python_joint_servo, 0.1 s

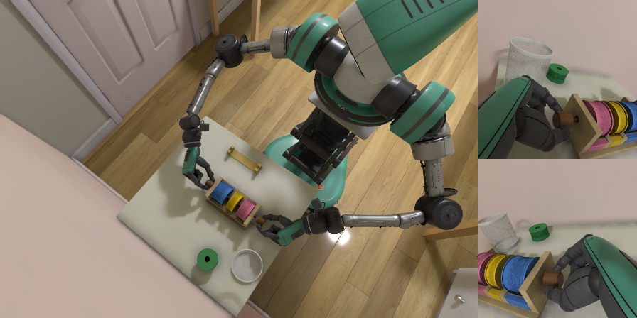R joints 60 58 -56 87 119 -34 4, 613 -171 952, 0 80 -60, 98 12 17, 11, tips 15 28 124, 15 63 125, 7 45 63, -10 43 56, -20 37 56. L joints 54 52 -57 108 -137 24 -93, 587 58 952, 19 -84 -51, -98 -14 -13, 11, tips 16 -29 124, 16 -65 125, 7 -45 63, -10 -43 56, -22 -41 51. Torso joints 228. Camera 738 100 1885, -26 -25 -93, -68 73 -1
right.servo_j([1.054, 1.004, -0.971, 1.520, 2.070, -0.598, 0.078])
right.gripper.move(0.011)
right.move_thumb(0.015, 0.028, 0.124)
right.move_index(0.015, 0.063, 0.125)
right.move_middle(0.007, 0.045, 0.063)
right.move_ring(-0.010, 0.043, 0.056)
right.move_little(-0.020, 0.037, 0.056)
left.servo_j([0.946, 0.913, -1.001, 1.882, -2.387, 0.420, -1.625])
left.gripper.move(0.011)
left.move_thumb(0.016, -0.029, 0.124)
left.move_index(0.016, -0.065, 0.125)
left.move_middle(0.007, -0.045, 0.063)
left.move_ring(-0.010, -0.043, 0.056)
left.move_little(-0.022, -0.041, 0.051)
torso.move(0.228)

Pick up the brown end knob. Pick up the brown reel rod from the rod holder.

right.servo_j([1.058, 1.000, -0.978, 1.528, 2.057, -0.589, 0.095])
right.gripper.move(0.000)
right.move_thumb(0.019, 0.063, 0.108)
right.move_index(0.022, 0.028, 0.107)
right.move_little(-0.019, 0.037, 0.056)
left.servo_j([0.947, 0.908, -1.000, 1.882, -2.390, 0.425, -1.623])
left.gripper.move(0.000)
left.move_thumb(0.017, -0.040, 0.121)
left.move_index(0.017, -0.053, 0.122)
left.move_middle(0.007, -0.045, 0.062)
left.move_ring(-0.010, -0.042, 0.056)
left.move_little(-0.021, -0.041, 0.051)
